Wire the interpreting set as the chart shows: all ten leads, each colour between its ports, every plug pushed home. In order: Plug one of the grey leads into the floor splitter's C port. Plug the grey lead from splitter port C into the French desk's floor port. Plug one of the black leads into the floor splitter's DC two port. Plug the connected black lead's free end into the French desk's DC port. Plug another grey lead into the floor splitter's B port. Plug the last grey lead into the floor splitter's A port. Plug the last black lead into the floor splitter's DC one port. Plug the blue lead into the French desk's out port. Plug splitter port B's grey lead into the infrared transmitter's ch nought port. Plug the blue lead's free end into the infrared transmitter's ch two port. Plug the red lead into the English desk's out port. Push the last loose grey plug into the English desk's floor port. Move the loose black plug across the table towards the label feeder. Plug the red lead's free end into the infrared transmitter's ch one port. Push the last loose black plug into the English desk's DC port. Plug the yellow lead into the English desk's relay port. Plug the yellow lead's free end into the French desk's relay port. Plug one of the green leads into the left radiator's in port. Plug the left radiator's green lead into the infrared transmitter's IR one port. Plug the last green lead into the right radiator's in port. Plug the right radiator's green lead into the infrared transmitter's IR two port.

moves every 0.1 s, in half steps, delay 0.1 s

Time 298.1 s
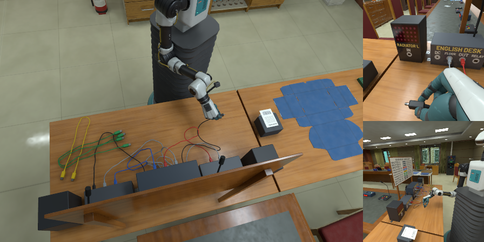C563 R578779393562578505507501400001t514534625i516556626m507545563r490543556l478541551e502760480

R476484447498546501500
R473486451499546503500
R472488454501546502500
R473490455498544501500
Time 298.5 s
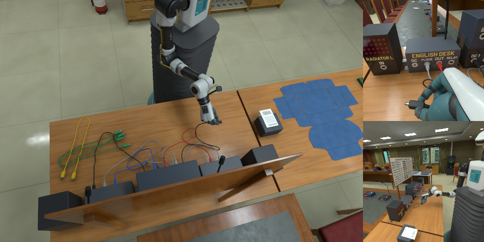C563 R573777384561579488481500402001t514534625i516556626m507545563r490543556l478541551e506760478

R473490460498544501500
R473492463498544501500
R472492465500544500500
R473496467500544500500
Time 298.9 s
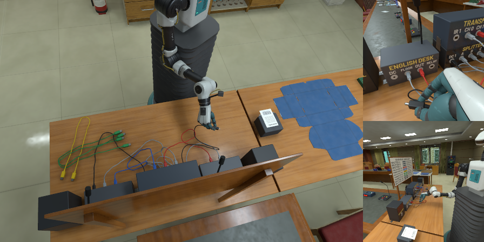C563 R567776375555579471454500411001t514534625i516556626m507545563r490543556l478541551e510759475

R472496470500544500500t507527489i505474487m500501499l500501499
R470498471501546502500t506519494i503482493r500501499
R469498473501546502500t505517494i503483493
R470500475501544502500t503519494i504481493
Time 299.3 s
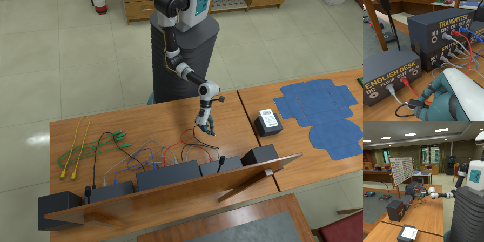C563 R561776368543579456428500431003t518533625i516556626m507546562r490543555l478542550e514758471

R470500475498544501500t501518494i503483493
R470500475498544501500i501482493
R470500475500544500500i498481492
R471500477500542500500i503482493
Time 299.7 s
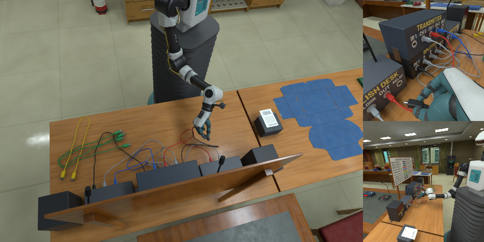C563 R555776363530579446413500451003t517533625i516556626m507546562r490543555l478542550e519756465

R475500479500540500500
R481500485500530500500
R487498489500522500500
R491498496
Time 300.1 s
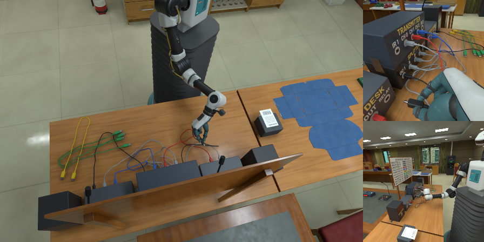C563 R550777359517579441404500473003t517533625i518557627m507546562r490543555l478542550e523753459

hold
R499496503501500502500
hold
hold
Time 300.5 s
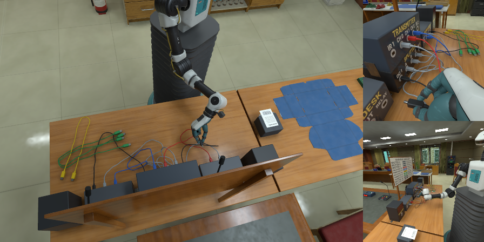C563 R549777358515579440403500476003t517533625i519557627m507546562r490543555l478542550e523752458

hold
hold
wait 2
B502504500
B508514500
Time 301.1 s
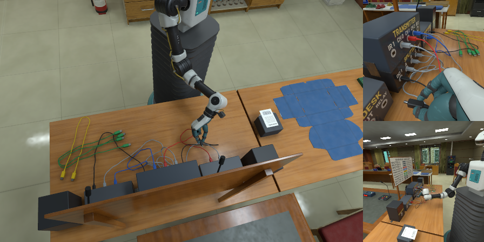C563 R549777358515579441403500476003t517533625i519557627m507546562r490543555l478542550e524752458

B516528500
B524541500
B528549500
B529551499
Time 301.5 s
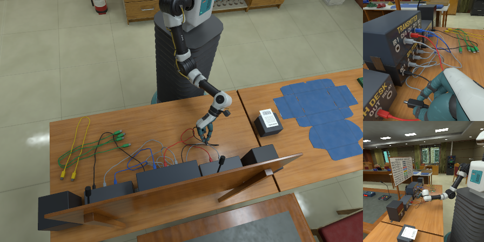C563 R566776363515579440403500476003t517533625i519557627m507546562r490543555l478542550e541752463

B527547499
B523538500
B515526500
B507511500
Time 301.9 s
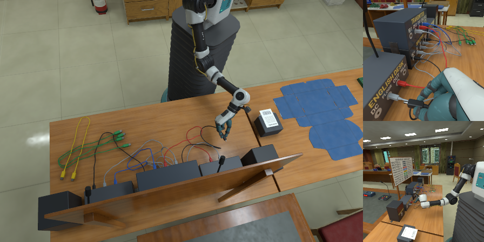C563 R584777367514579440403499476003t517534625i519557627m507546562r490543555l478542550e558752467

hold
hold
hold
hold
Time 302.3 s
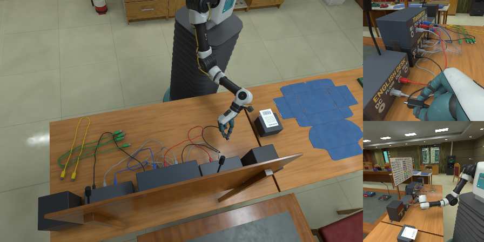C563 R583777366515579441403500476003t517534625i519557627m507546562r490543555l478542550e558752467

hold
Rt503517495i501481492
hold
hold
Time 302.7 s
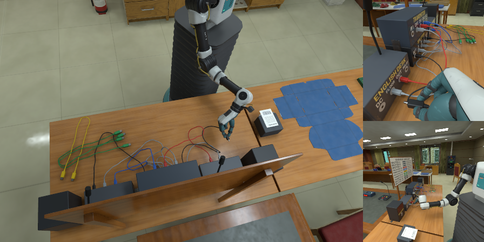C563 R585777367514579441403500476003t517533625i520556626m507546562r490543555l478542550e559752467

hold
hold
hold
hold
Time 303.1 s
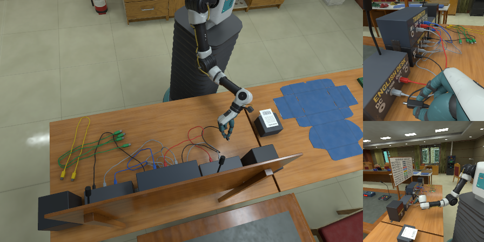C563 R585777367515579441403500476003t517533625i520556626m507546562r490543555l478542550e559752467

R502514504
R501532502
R503554496t504518494
R506562485
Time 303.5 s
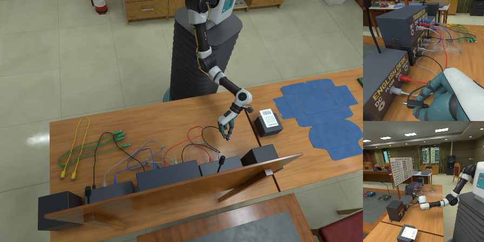C563 R585782366514579441403500476003t517533625i520556626m507546562r490543555l478542550e558752467

R511554469
R514540454t504521492i500478490r500500501
R516526446t505524491i501475489l500499501
R514524447t505527489i502473487
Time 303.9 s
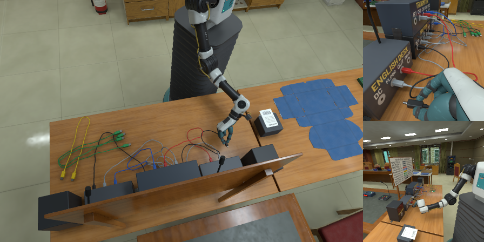C563 R587792358514579441403500476003t518533625i516556626m507546562r490543556l478542550e562748460

R511516458t504530487i506472486
R508510468499500498500t502533485i506469483
R505504484t501534484i507468482
Rt500527489i505474487r500500499l501501499
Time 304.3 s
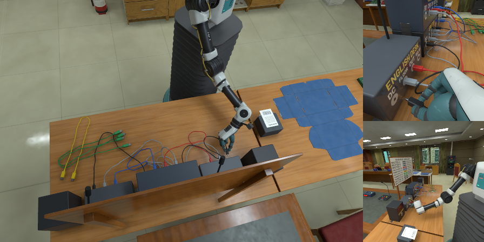C563 R589795351515579440403500476002t520534625i516555626m507546562r490543556l478541551e566743453

R501496502t498518494i503482493
Rt498516495i503483493
hold
hold
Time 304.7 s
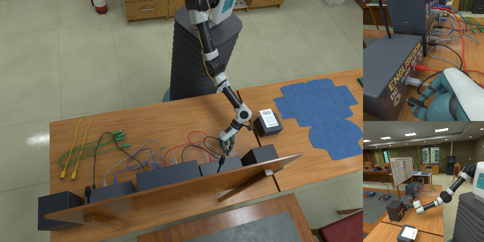C563 R589795351515579440403500476003t519533625i516556626m507546562r490543555l478542550e567743453

hold
hold
Rt499518494
hold
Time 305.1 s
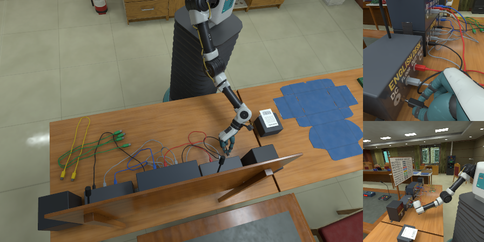C563 R589795351515579440403500476003t518533625i516556626m507546562r490543555l478542550e567743453

hold
hold
R502494495503494501500
R502494487504488503500
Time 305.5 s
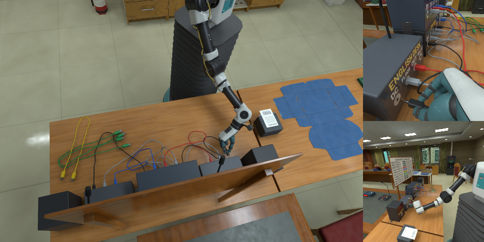C563 R589795351515579441403500475003t517533625i516556626m507546562r490543555l478542550e567743453

R504492482505488502500
R503494485504490503500
R503492485
R503496489
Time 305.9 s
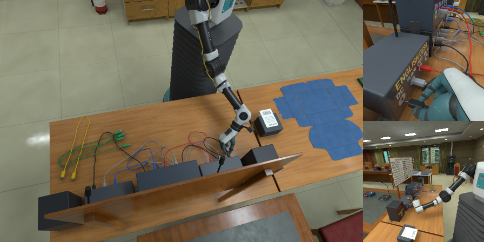C563 R590795347518581444405499469003t517533625i516556626m507546562r490543555l478542550e567741451

R503496494
Rt499517495i503482493
hold
Rt500520493i504478491l500499501
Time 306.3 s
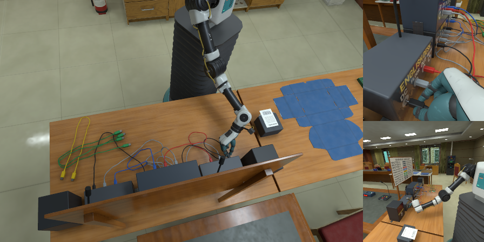C563 R590795346518581444405499469003t516533625i516556626m507546562r490543555l478542550e568739449

Rt501524491i505475489
R504494500t501528489i506471486m500499501
R508494498t502531487i507468483
R511492494t502533485i507465481
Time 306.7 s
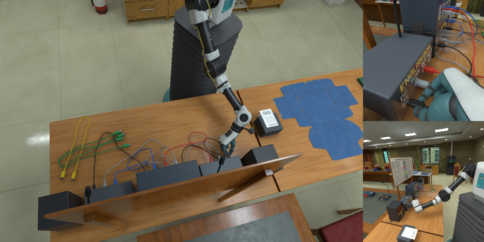C563 R590795346518581444405499469002t516534625i516556626m507545563r490543555l478541551e568739449

R512492493
R513492491
R514494488i507465481
R515494485
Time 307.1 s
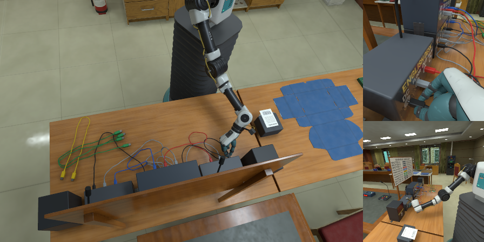C563 R591794346517581444405499470001t516535625i516557626m507545563r490543555l478541551e570737447

R514494483
R513494486
hold
hold
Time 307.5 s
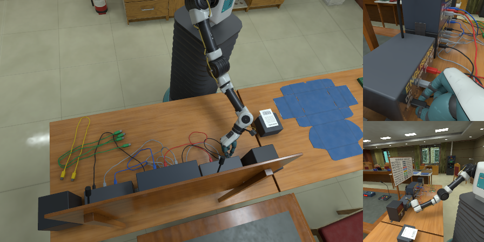C563 R591794344517581444405499470001t513535624i516558627m507545563r490543555l478541551e571734445

hold
R511494494t506530486
hold
R506494499
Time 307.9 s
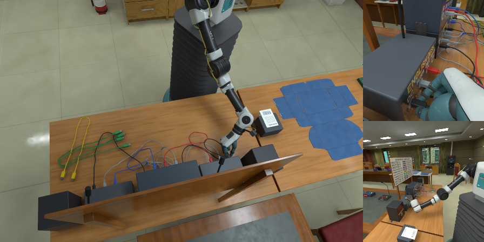C563 R591795344517581444405499470001t513535624i516558627m507545563r490543555l478541551e571734445

R505494504
R499496507
R499496510
R499496510
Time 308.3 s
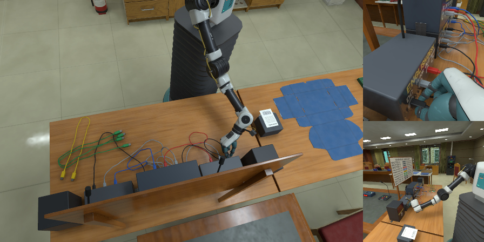C563 R591795344517581444405499469001t514535624i516557626m507545563r490543555l478541551e570737447

hold
hold
Rt503524491i505472487
Rt501508498i502490497
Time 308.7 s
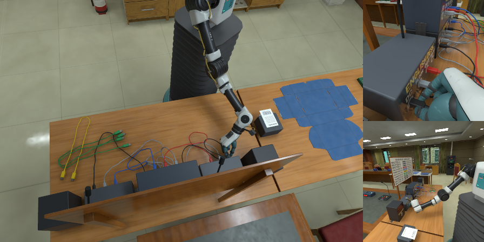C563 R591795344518581444405499469001t515534625i516557626m507545563r490543555l478541551e569737448

Rt500499500i500501500
Rt500497500i500503500
Rt500495499i499505499
Rt500490499i499511498m500500502r500498504l501499504
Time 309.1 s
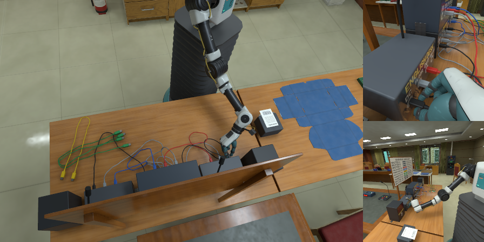C563 R591794345518581444405499469008t515530624i516561626m507545563r490543556l478541551e569738448

Rt500494499m500499507l500499503
Rt500497500i499505499m500499505r500498507l501498506
Rm499500506r500500504l500500503
Ri500498500m499500505r500500503l500500503
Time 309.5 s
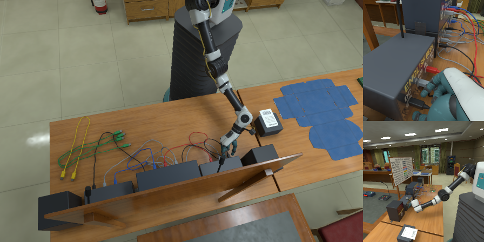C563 R591795345518581444405499469016t515525624i515569625m507544569r490541562l478540557e569738448

Rt500501500m500500502r500500502l500500502
Rm500500502
Rm500500502r500500502
Rr500500502l501500501
R499488507
R497472515r500499501
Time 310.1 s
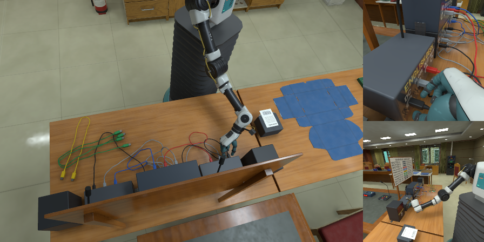C563 R591795345518581444405499469015t515526624i515568625m506543574r490541565l479539559e569738448

R492456532
R488448552
R480446572
R475448587500502500500
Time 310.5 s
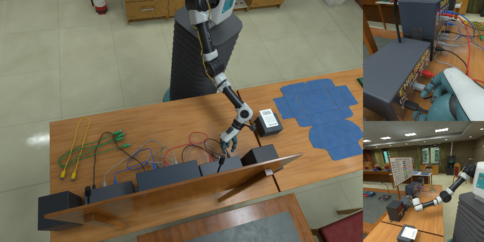C563 R589787351518581444405500469015t515526624i515568625m506543574r490540566l479540559e563746457

R460444581500506500500
R441442559500512500500
R423438526497520499500
R411442496497526499500
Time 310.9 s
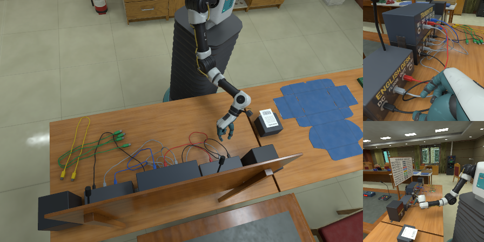C563 R581777365516581443404500473015t515526624i515568625m506543574r490540566l479540559e554753465

R407444476497528499500
R405446468498528501500
R409446468496528502500
R417448473496526502500
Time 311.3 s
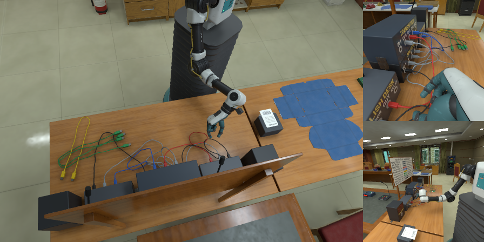C563 R563767360506580440400500490015t515526624i515568625m506543574r490540566l479540559e544750456

R431456478497522499500
R448466485498518501500
R467478490
hold
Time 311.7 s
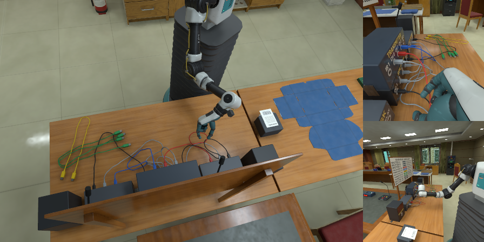C563 R550760356497579438400500504015t515526624i515568625m506543574r490540566l479540559e539747450

R496494500500502500500
hold
hold
hold
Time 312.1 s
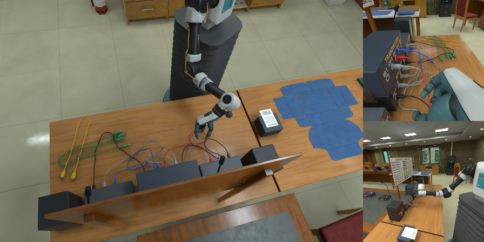C563 R549760355497579439400500505015t515526624i515568625m506543574r490540566l479540559e538747450

B499499500
B498497500
B496494500
R499496503 B494492500
B492490500
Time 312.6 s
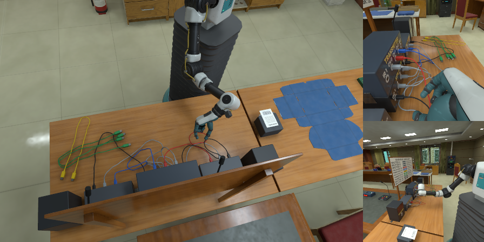C563 R548760355497579439400500505015t515526624i515568625m506543574r490540566l479540559e536747449

B490487500
B488484500
B487482500
B485481500
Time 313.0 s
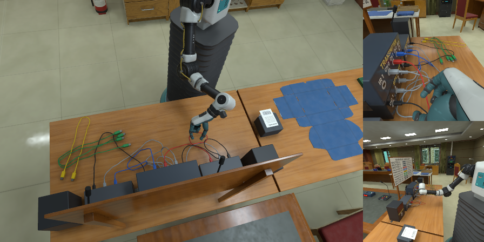C563 R540760354497579439400500505015t515526624i515568625m506543574r490540566l479540559e528747448

B484479500
B482476500
B480474500
B479472500
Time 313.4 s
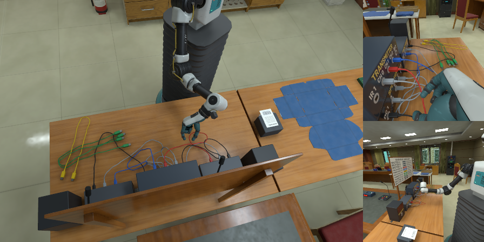C563 R530760353497579439400500505015t515526624i515568625m506543574r490540566l479540559e517747447

B478471500
B476469501
B475468501
B474466500
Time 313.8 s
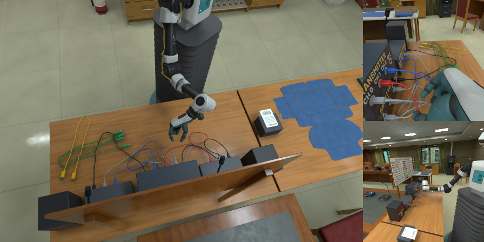C563 R514760351497579439400500505015t515526624i515568625m506543574r490540566l479540559e501747445

B473464500
B472463500
B472462500
B471462500
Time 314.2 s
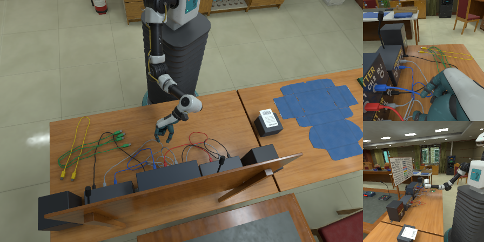C563 R496760349497579439400500505015t515526624i515568625m506543574r490540566l479540559e483747443

B470460500
B469460500
B469459500
B469459501
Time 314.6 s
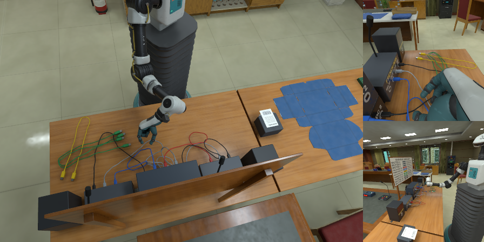C563 R476760346497579439400500505015t515526624i515568625m506543574r490540566l479540559e463747440

B468458500
B468458500
B469459500
B469459501
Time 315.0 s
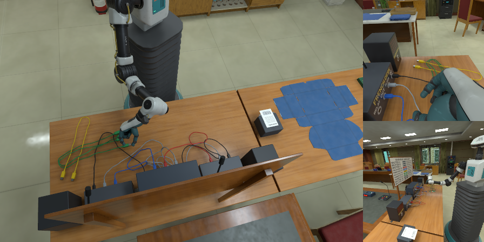C563 R455760344497579439400500505015t515526624i515568625m506543574r490540566l479540559e441747438

B470460500
B470460500
B470460500
B471461500
